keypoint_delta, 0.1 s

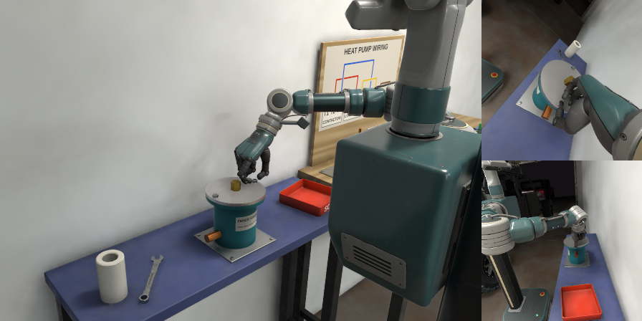R 46 478 1024, 1 100 0, -74 1 -67, 11, tips 18 29 106, 17 66 108, 7 43 67, -10 41 59, -22 41 54. Camera 1407, 1 38 93, 100 -2 0

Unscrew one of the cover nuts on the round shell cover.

R501499501501500486496500511t500500500i500501500m500500505r500499505l500499504
